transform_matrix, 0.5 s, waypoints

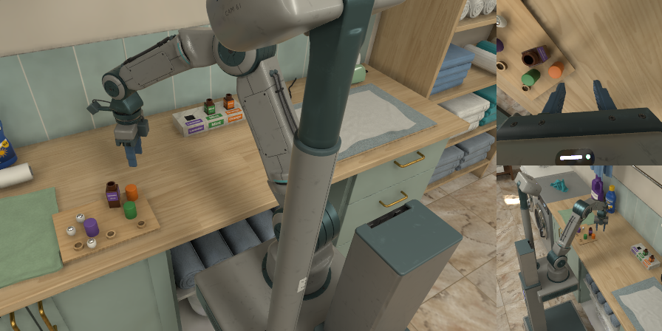R 521 226 117, 0 1 -100, 84 -54 -1, 46. Base. Camera -323 397 778, 64 -41 -64, -51 -86 4
matrix: 0.535 0.845 -0.002 0.521 0.845 -0.535 0.010 0.226 0.008 -0.007 -1.000 0.117; gripper: 0.046
base: 0.000 0.000 0.000

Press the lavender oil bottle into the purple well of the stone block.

matrix: 0.352 0.936 -0.001 0.477 0.936 -0.352 0.008 0.310 0.007 -0.004 -1.000 0.107
